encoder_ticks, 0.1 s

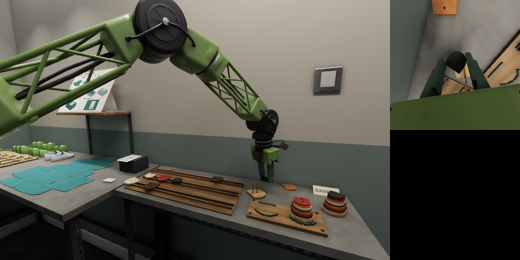R joints 5 55 73 0 44 14, 1080 -87 56, 16 -1 -99, -33 -94 -4, 44. Torso joints 592. Base. Camera 460 -479 357, 56 81 -14, 82 -57 -2
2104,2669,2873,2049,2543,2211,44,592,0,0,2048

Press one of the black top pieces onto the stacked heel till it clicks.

2117,2664,2870,1990,2582,2434,35,592,0,0,2048
